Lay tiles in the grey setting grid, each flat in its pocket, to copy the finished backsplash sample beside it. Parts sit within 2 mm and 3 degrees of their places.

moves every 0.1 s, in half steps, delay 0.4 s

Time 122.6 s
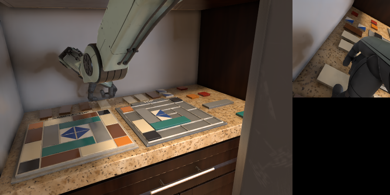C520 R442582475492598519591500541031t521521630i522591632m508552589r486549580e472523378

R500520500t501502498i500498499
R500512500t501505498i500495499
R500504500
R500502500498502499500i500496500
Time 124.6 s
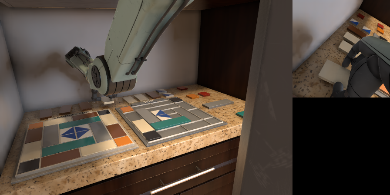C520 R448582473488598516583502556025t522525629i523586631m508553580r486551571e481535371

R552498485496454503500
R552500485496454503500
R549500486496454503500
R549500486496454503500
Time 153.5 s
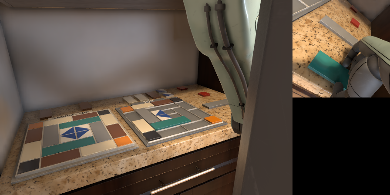C520 R609589437500600500461500592025t522525629i523586630m508552588r486549577e564555356

R478468505i501494498m500501498r500500498
R454466509501498503500t500506498i501493498
R429474514
R412482517503500504500t500507498i501492498m500500498r500500498
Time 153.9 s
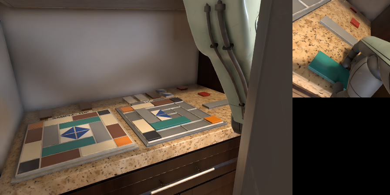C520 R608587437500600500461500592025t522525629i522586630m508552584r486549575e564555356

R402490519502500505500
R399498520502498505500t500508497i501491497m500500497r500501498
R399500520504498506500
R399500520t501510496i502490496m500500498r500501498
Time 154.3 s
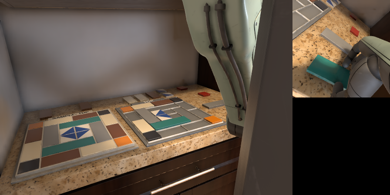C520 R596581440499600501460499592025t522525630i522586631m508553583r486549573e557559356

R400500518503498504500
R399500520504498506500t500511497i502488496m500501498r500501498
R399498520504498506500
R400498518504498506500
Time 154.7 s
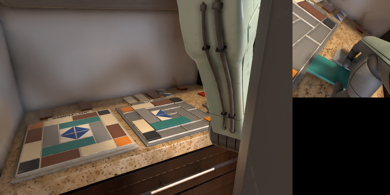C520 R574580444495600503460495592025t522525630i522586631m508553579r486550571e546564355

R399500520
R401500521503500504500m500500498r500500499
R402500519504498506500
R409500518504498506500
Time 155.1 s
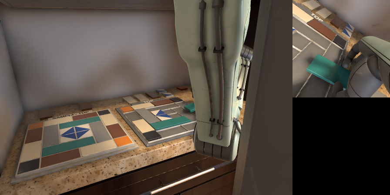C520 R551580449492600505459492591025t522525630i523585631m508554577r486551569e536567353

R422498513
R437500510503500504500
R456502508
R473502505
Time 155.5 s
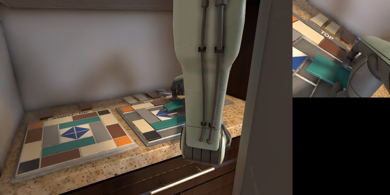C520 R528580453489599507459489590025t522525630i523585631m508554576r486552568e529568352

R488500503
hold
R500498500502500501500
hold
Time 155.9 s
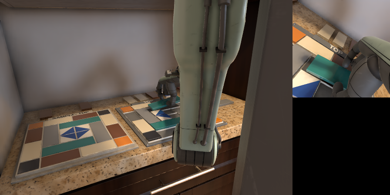C520 R516581455488599508459488590025t522525630i523585631m508554575r486551568e525569351

R500500500501498503500
R502504501497496514500
R505508503496496522500
R504506502497498516500
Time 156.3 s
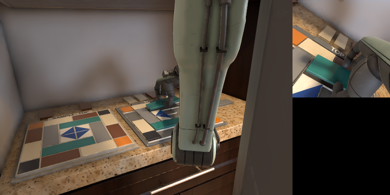C520 R515581456487599509459487590025t522525630i523585631m508554575r486551568e525569351

R503506499
R501510498
R498514499
R500512500
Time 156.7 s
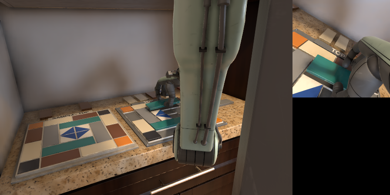C520 R515582456476597506458484589025t522525630i523585631m508554575r486551568e527568352

R502508501
R500504500
R499504497
R498504495
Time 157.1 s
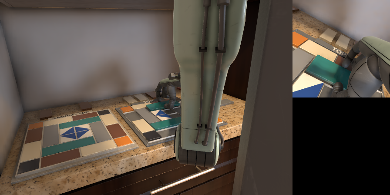C520 R515585456475597506458484589025t522525630i523585631m508554575r486551568e527569351

R496504494498500499500t500508497i501491496
R495506497489500495500t500503500i500497499
R496506503480500490500t500499500i500501500
R498502504486500493500
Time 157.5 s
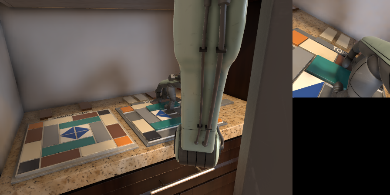C520 R515585456476597506458484590025t522525629i522586631m508554575r486551568e527569350

Rt500498500i500501500
R500498500t500498500i500502500
Rt500496501i500504500
Rt499497502i499504501m500499506r500498505
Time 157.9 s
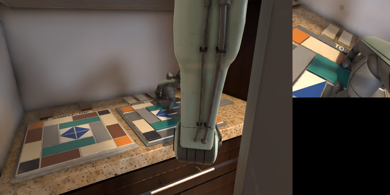C520 R514586455480598497458494591026t522525629i522586631m508554575r486551568e527567355

R500500500t499499501m500498509r500497508
R500498500m500499510r500497508
R500488500r500499505
R502478505
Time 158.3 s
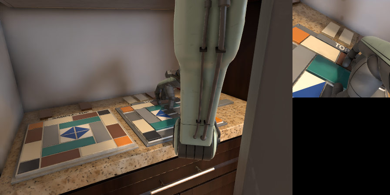C520 R514586455480598497458495591031t522522630i522589631m508554576r486551568e527567355

R505476527498500499500m500500502r500500502
R510480552m500500502r500500502
R515486574497500501500m500500502
R520492587498500499500
